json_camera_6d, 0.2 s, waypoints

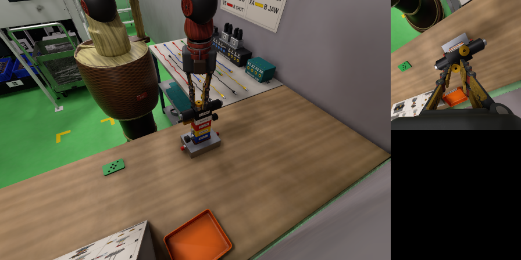R 12 -98 599, 1 68 74, 100 -3 2, 23. Base. Camera 650, 0 -67 -74
{"arm": {"position": [0.012, -0.098, 0.599], "rotation": [-0.036, -0.734, 0.678, 0.999, -0.033, 0.017], "gripper": 0.023}, "base": [0.000, 0.000, 0.000]}

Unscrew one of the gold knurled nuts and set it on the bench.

{"arm": {"position": [0.011, -0.100, 0.599], "rotation": [-0.821, -0.421, 0.387, 0.571, -0.611, 0.548], "gripper": 0.014}, "base": [0.001, 0.000, 0.000]}
